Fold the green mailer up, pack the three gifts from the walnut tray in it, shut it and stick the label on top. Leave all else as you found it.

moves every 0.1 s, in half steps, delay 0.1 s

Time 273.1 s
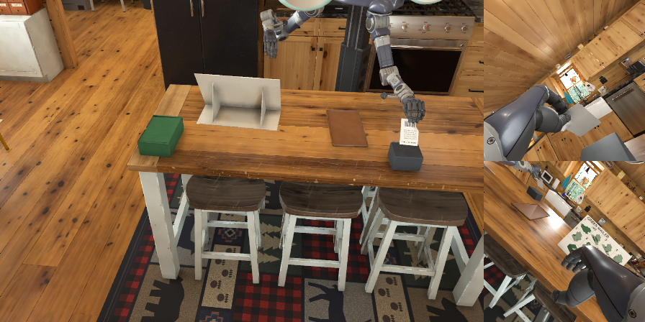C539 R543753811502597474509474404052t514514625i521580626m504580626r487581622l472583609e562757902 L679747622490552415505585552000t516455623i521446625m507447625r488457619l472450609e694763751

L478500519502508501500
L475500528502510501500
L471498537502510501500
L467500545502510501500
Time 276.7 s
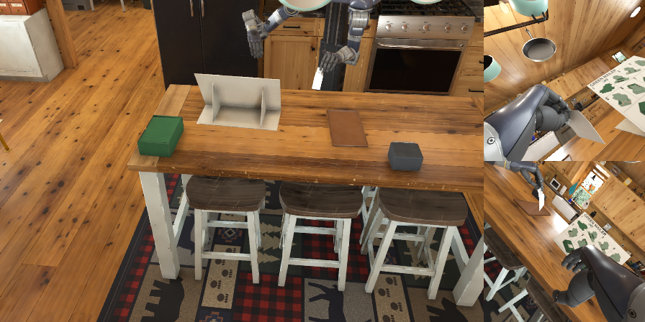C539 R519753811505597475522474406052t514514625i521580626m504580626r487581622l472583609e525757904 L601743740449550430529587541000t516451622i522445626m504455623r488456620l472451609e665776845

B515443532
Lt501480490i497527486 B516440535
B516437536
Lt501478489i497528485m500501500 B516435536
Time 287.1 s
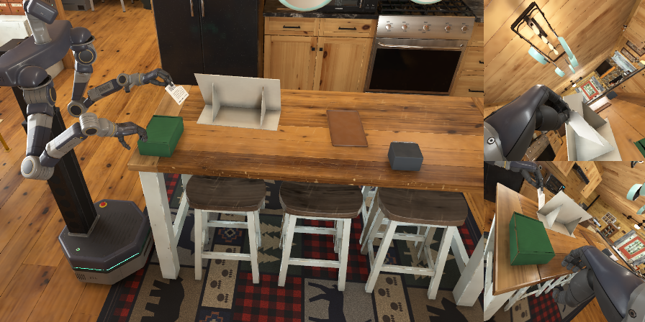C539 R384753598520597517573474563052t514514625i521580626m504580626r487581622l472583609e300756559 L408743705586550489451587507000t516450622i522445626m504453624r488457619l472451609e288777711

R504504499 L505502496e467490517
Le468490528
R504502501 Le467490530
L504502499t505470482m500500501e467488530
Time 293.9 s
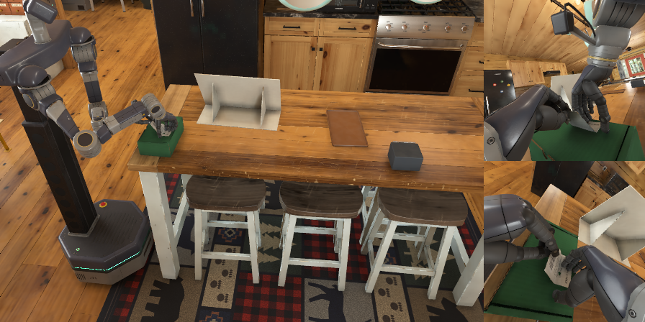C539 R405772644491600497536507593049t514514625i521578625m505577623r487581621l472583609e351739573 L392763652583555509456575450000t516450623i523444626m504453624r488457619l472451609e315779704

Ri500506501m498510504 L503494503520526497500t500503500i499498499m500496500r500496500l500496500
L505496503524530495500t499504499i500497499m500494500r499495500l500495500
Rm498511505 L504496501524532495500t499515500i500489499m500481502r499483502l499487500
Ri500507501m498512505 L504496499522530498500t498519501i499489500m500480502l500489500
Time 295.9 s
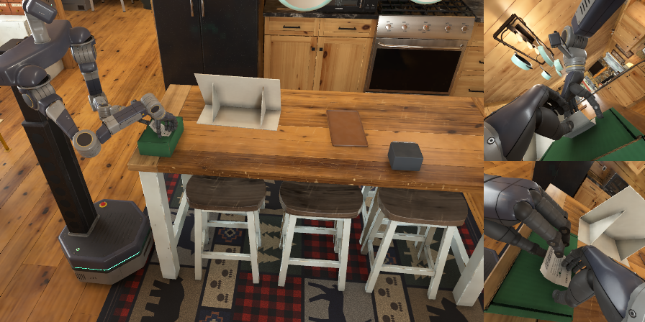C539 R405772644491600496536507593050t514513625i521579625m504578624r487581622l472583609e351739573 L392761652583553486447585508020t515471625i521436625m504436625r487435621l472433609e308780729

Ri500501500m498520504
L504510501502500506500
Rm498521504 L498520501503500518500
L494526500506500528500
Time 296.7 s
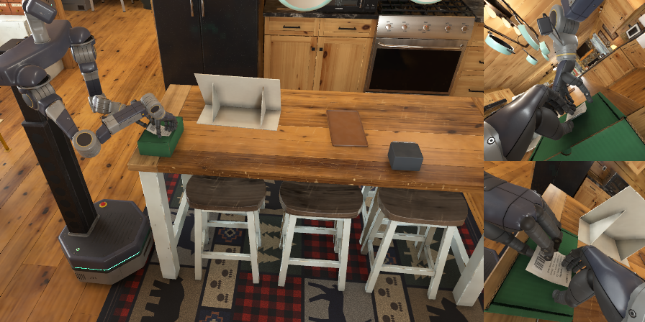C539 R405772644491600496536507593051t514513625i521580625m504578624r487581622l472583609e351739573 L389767652564576490425565512020t515471625i521436625m504436625r487435621l472433609e309781726

L508504498510500551500
L506504498510500549500
L504506501509502547500
L502508501507502542500e519486434
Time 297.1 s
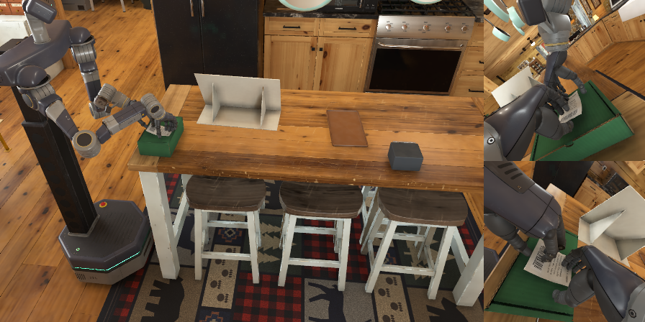C539 R405772644491600496536507593051t514513625i521580625m504579624r487581622l472583609e350739573 L388768652532595495407533515020t515471625i521436625m504436625r487435621l472433609e316780709

L499506502506500536500
Rm498521504 L494506502505500526500
L493506504502500514500
L489506505500500508500
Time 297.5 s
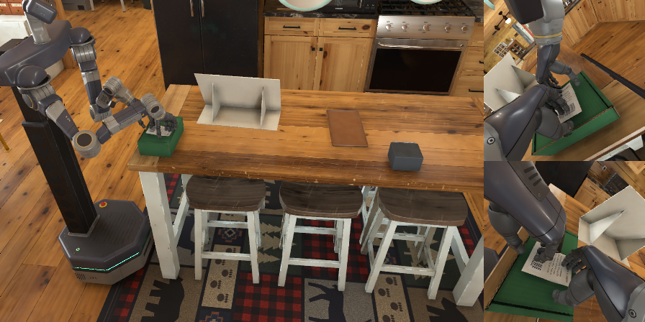C539 R405772644491600496536507593051t514513625i521580625m504579624r487581622l472583609e351739573 L384769653509600499402509516020t515471625i521436625m504436625r487435621l472433609e321777696

L485504506
L490504503501500502500
L500504500
hold
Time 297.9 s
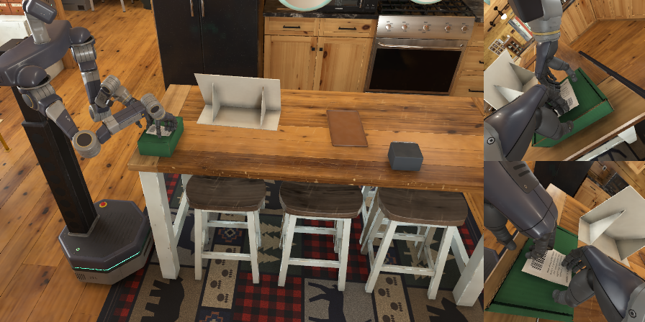C539 R405772644491600496536507593051t514513625i521580625m504579624r487581622l472583609e350739573 L381769653507600499402507516020t515471625i521436625m504436625r487435621l472433609e320777697

Rm498520504 L507504502
hold
R504522501 L512496528502514501500
R504506499 L519480576502540501500
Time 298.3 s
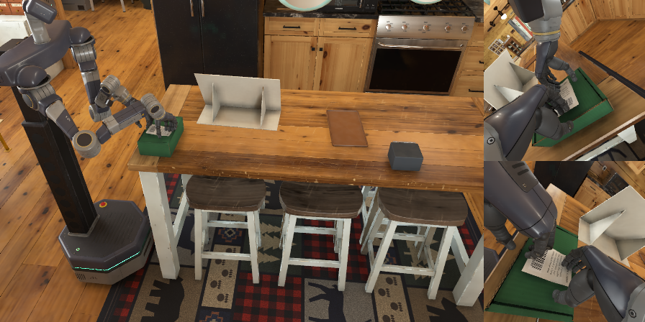C539 R405772643491599496536507593052t514513625i521580625m504580624r487581622l472583609e351739573 L381768656507600499402507520020t515471625i521436625m504436625r487435621l472433609e320778698

R502496501493500506500 L524468608501556502500
R500494506m499516502 L524466616498556501500
R493496506m500507500 L517474593499544498500
R487498504m501501500 L511486555501526498500
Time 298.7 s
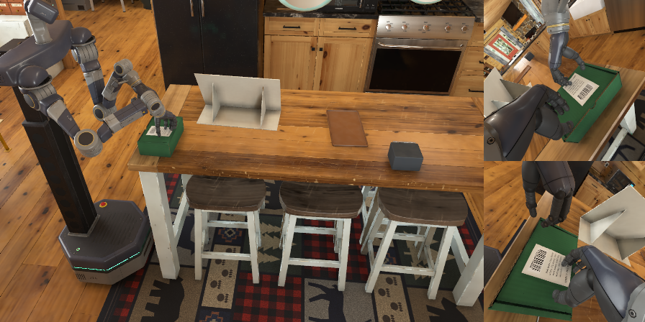C539 R404770644489599494536510593061t514513625i521580625m502598628r487581622l472583609e351738573 L385761678506600496417507555020t515471625i521436625m504436625r487435621l472433609e326778701

R484500502m501488499 L506494529500512500500
R484504500m501484498 L506498521500508500500
R486506502m501486498 L508498523500508500500
R488506503 L509498525500508500500e513502523
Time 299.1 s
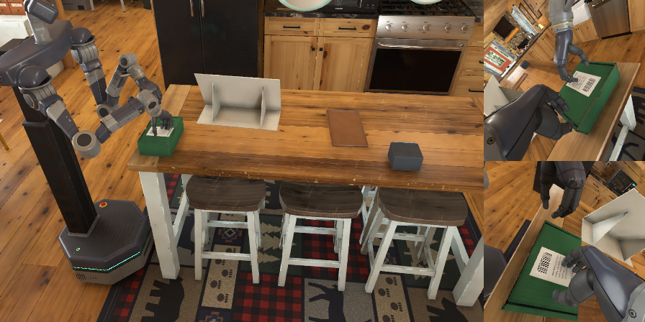C539 R399769644489599493536510593053t514513625i521580625m504583626r487581622l472583609e349739571 L386759684506600495422508562020t515471625i521436625m504436625r487435621l472433609e330777700

R489504505 L511498526500508500500e517506547
R487504506 L511498526500508500500e518506566
R487506504 L507498527498510501500e515506575
R492510502 L506496538496514499500e514504579
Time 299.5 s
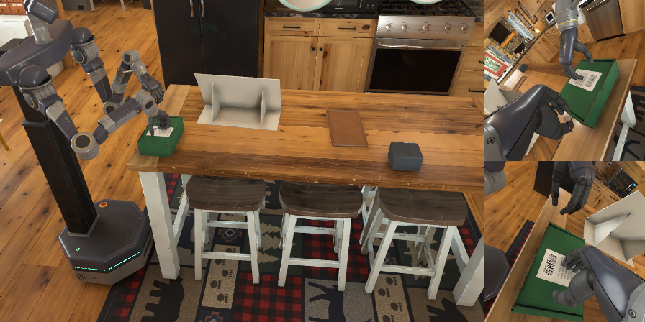C539 R396770645488599493536511593052t514513625i521580625m504581626r487581622l472583609e348740570 L387758689506600495426508567020t515471625i521436625m504436625r487435621l472433609e336777713

R498514501 L510494549495516497500e511500578
R502516501 L513492554495518497500e508496573
R502516501 L515490560495520495500e503492570
R502520499 L515488577492522494500e498490573
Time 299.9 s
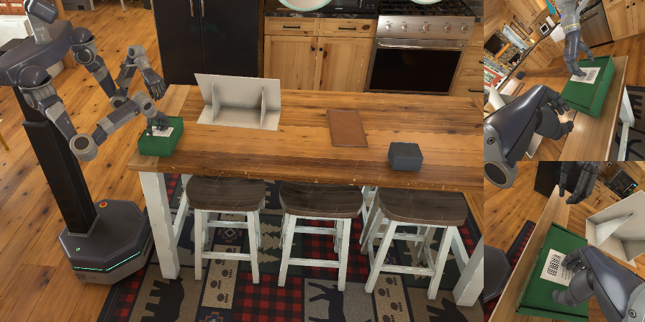C539 R395772645489599494536510593052t514513625i521580625m504579625r487581622l472583609e347741570 L389755701508599490436513576020t515471625i521436625m504436625r487435621l472433609e339776729

R498518499m500501500 L517488591488522493500e491490573
R494500500m500502501e489494484 L520490594485520490500e487490564
R482488501e491490482 L517492576487516489500e486492547
R466490503e480498481 L511496539e488496524
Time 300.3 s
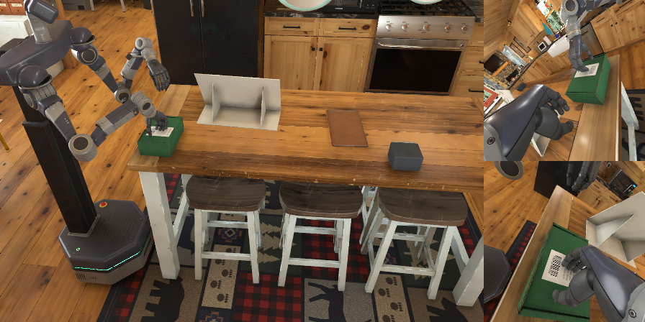C539 R392771646489599493536510593052t514513625i521580625m504581625r487581622l472583609e346741569 L392752719513597479450525583020t515471625i521436625m504436625r487435621l472433609e338773742

R460502505 L505500509
R474514503
R492522500
R502526499
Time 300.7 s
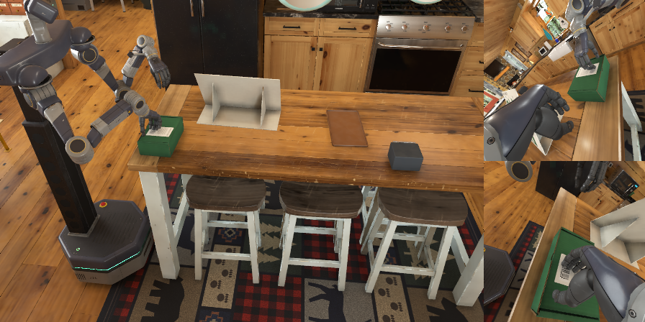C539 R386772647489599494536510593052t514513625i521580625m504580625r487581622l472583609e343743568 L392752720513597479450525583020t515471625i521436625m504436625r487435621l472433609e338773743

R502526499
R501524498
R503524495
Rm500503503 L506504498
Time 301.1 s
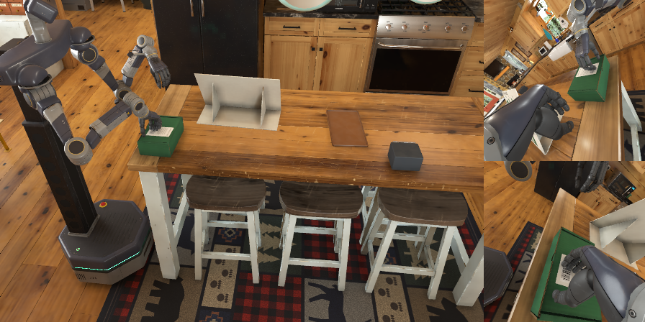C539 R386773647491599495536508593050t514513625i521580625m504578623r487580621l472583609e342744568 L392752721514597479450525583020t515471625i521436625m504436625r487435621l472433609e338773743

Ri500501501m500504503r500502500
hold
Rm500505504
Rm500506504
Ri500502501m500507504
Ri499503500m500508504 L506500498
hold
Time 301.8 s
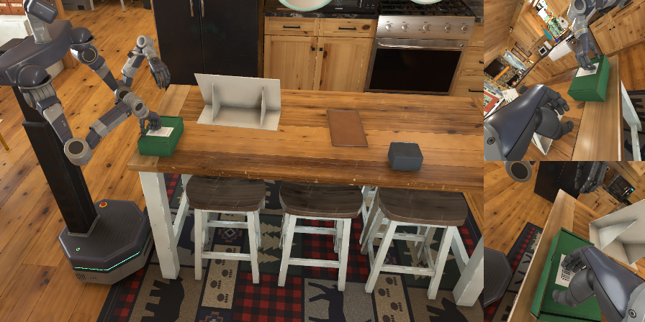C539 R386772647491599496536507593050t515513625i521579626m504577624r487581621l472583609e341745568 L392752721513597479450525583020t515471625i521436625m504436625r487435621l472433609e338773743

Rm500509504
Ri500502500
Rm500510504
R503522495t500498500i501504500m500513504r500502500l500502500 Lt500502500i500498500m500498500r500497500l500498500
R501502496t500489500i501513500m500524503r500510500l501507500 Lt500511500i500489500m500489500r500489500l500489500
R501476498t501484500i501520499m500531501r500515500l501512498 Lt500519500i500481500m500483500r500481500l499482500
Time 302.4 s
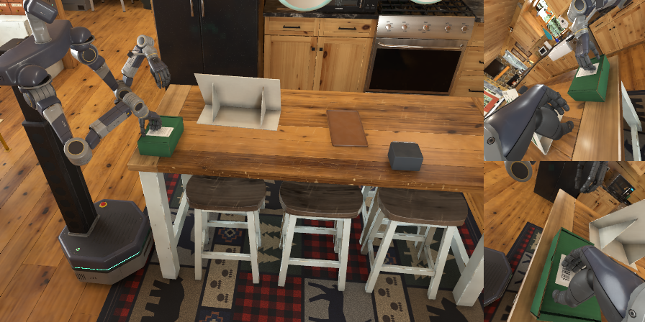C539 R386772647491599495536508593053t514513625i521583626m504579625r487583621l472584609e342744568 L392752720513597479450525583022t515472625i521435625m504435625r487434621l472432609e338773743

R502458501i500512499m500531498 Lt500525500i500476500m500480501r500476500l500477499
R500452500i500503500m500505498l500506497e513466488 Lt500522500i500479500m500479500r500479500l500480497
R494458487500504500500m500491499 Lm500485500
R491464469503508497500i500498500m500487500 Lm500491499
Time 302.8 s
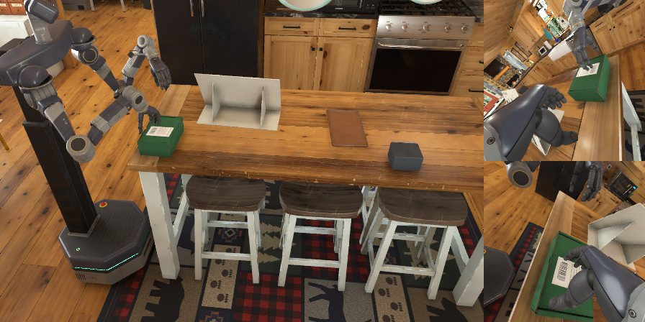C539 R385763647489599493536510593090t515498625i521598625m504607625r487596621l473594607e345739566 L392752721513597479450525583075t515499625i521407626m504410626r487407622l472405607e338773743

R486468442508516492500
R480472414513524486500 Li500499500
R473476387516530483500e356542445
R465480367519536480500e319556463
